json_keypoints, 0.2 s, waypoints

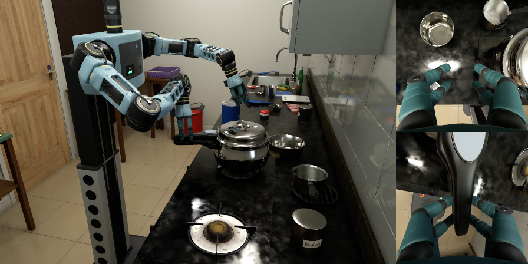R 365 -64 245, 20 -29 -93, 27 -90 34, 23, tips 19 -19 128, 19 20 129, -19 14 128, -19 -16 128. L 556 229 324, 40 -1 -92, -2 -100 0, 40, tips 19 28 131, 19 -28 131, -19 -29 131, -19 28 131. Base. Camera 697 -1137 735, -24 89 -38, 97 25 -1
{"right": {"points": [341.0, -28.9, 357.6, 358.9, -44.9, 238.0, 370.7, -83.6, 252.8], "thumb": [19.2, -19.2, 128.3], "index": [18.6, 20.1, 129.1], "middle": [-18.6, 13.6, 127.8], "ring": [-18.6, -15.6, 128.4]}, "left": {"points": [507.8, 230.5, 433.6, 555.5, 199.1, 323.9, 556.7, 259.2, 323.7], "thumb": [18.8, 28.4, 130.6], "index": [18.6, -27.9, 130.7], "middle": [-18.6, -28.6, 130.9], "ring": [-18.6, 27.9, 131.1]}, "base": [0.0, 0.0, 0.000]}

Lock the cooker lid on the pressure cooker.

{"right": {"points": [332.2, -32.0, 357.9, 352.4, -55.3, 241.1, 360.1, -80.6, 250.8], "thumb": [18.9, 7.3, 114.6], "index": [18.6, -20.7, 103.1], "middle": [-18.6, -20.3, 104.3], "ring": [-18.6, 19.1, 106.4]}, "left": {"points": [506.8, 230.3, 434.2, 554.6, 198.8, 324.5, 555.8, 259.0, 324.3], "thumb": [18.8, 28.5, 130.6], "index": [18.6, -28.7, 130.2], "middle": [-18.6, -29.0, 130.6], "ring": [-18.6, 27.8, 130.6]}, "base": [0.0, -0.1, 0.000]}
